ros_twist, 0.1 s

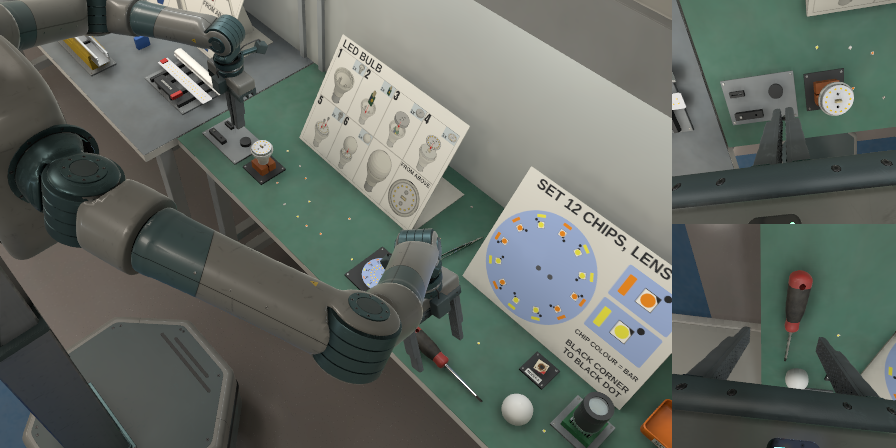R 498 -609 71, -2 -36 -93, 100 -5 0, 100. L 568 141 110, 0 0 -100, -1 -100 0, 6. Base. Camera -62 -924 1277, 41 45 -79, 74 -67 0

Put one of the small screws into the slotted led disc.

right_twist: {linear: {x: 0.000, y: 0.000, z: 0.000}, angular: {x: 0.00, y: 0.00, z: 0.00}}
right_gripper: {position: 0.100}
left_twist: {linear: {x: 0.052, y: -0.195, z: 0.008}, angular: {x: 0.00, y: 0.00, z: 0.00}}
left_gripper: {position: 0.000}
cmd_vel: {linear: {x: 0.000, y: 0.000}, angular: {z: 0.00}}
